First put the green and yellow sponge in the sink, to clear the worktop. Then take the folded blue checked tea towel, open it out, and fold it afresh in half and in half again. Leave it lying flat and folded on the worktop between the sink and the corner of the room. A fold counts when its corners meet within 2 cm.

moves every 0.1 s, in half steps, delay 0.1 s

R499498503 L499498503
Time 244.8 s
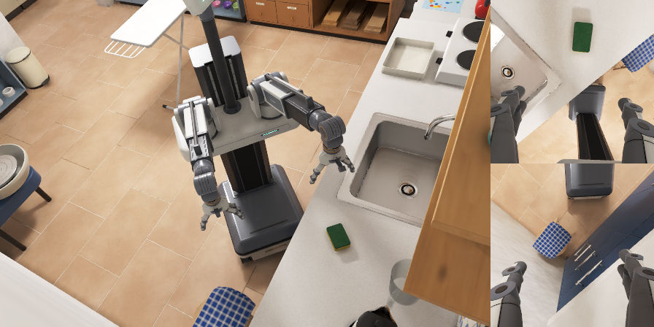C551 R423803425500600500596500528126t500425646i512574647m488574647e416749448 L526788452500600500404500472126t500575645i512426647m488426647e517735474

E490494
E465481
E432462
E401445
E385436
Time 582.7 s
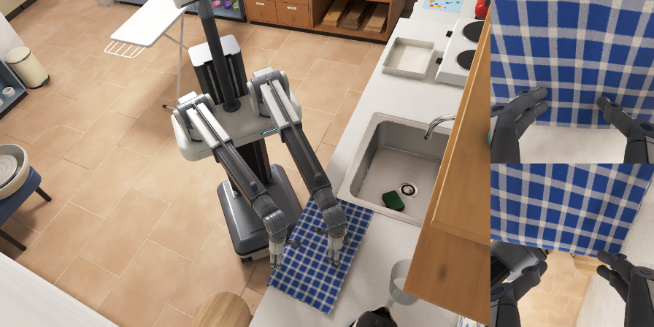C551 R472837403496600499466498406070t500456645i512543647m488543647e461775425 L526849405508599493549503587070t500544645i512457646m488457646e514785434

R507496510501534492500
R504496506500518496500
hold
hold
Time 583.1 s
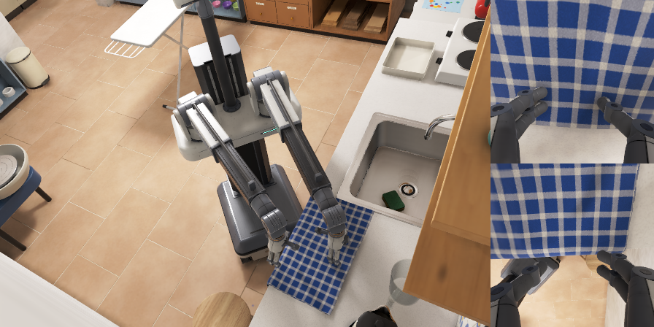C551 R473836404500600500452499412070t500456645i512543647m488543647e460775426 L526849405508599493549503587070t500544645i512457646m488457646e514786434

R499498502
hold
L499498502
L499500502
L499502502
L499502502
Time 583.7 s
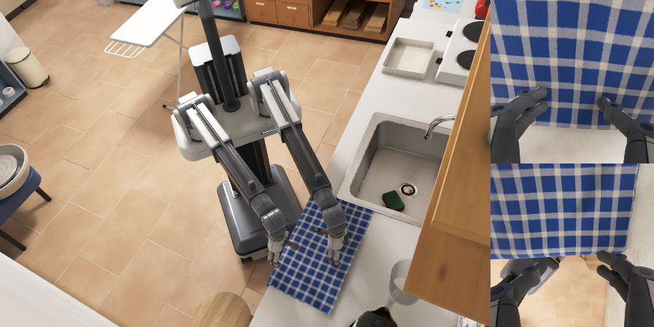C551 R473836404500600500452499412070t500456645i512543647m488543647e460775426 L526849405508599493549503587070t500544645i512457646m488457646e514786434

hold
L499500502
hold
hold
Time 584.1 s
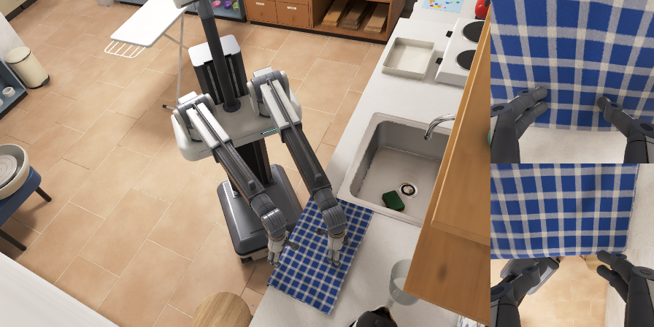C551 R473836404500600500452499412070t500456645i512543647m488543647e460775426 L526850405508599493549503587070t500544645i512457646m488457646e514786434

hold
L499498502
L499500502
L499502502
L499502502
hold
hold
Li500500501
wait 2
L504502500497498497500
L513502495494498489500t500499501
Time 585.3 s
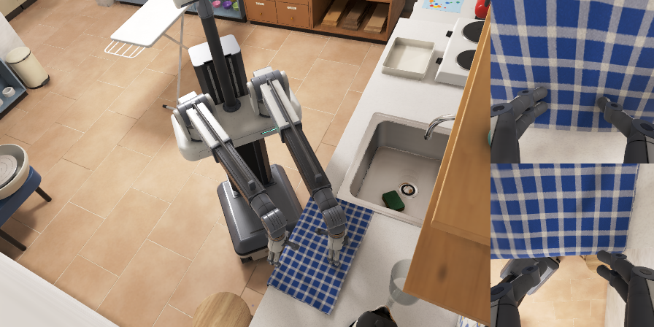C551 R473836404500600500452499412070t500456645i512543647m488543647e460775426 L526850405508599492549503587070t500544645i512457646m488457646e514787434

L520502489491498485500
L525500487490500487500
L527500488492500488500
L527500488492498488500
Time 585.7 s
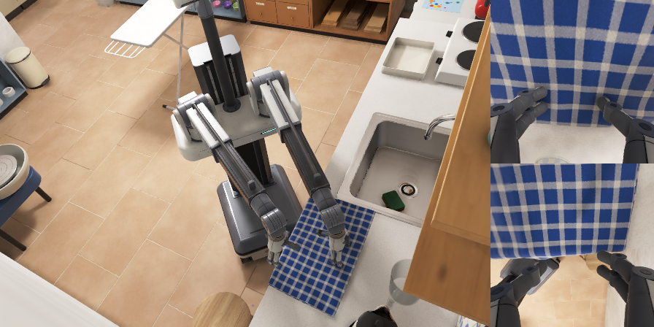C551 R473836404500600500452499412070t500456645i512543647m488543647e460775426 L531850402516598487548504587070t500543646i512457647m488457646e514788435

L525498487490498487500
L525498489490500487500
L525496489492500488500t500501499
L525496489491500490500i500501500
